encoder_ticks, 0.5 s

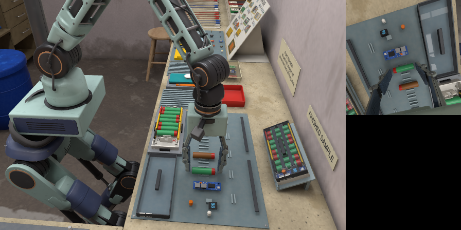R joints 4 34 -26 105 20 46 50, 471 -202 838, 0 0 -100, -100 2 0, 75. Torso joints 282. Camera 439 -811 1421, -7 82 -57, 100 8 -1
2099,2434,1753,3240,2273,2566,2622,75,282

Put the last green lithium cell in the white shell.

2099,2433,1753,3240,2273,2566,2622,54,282
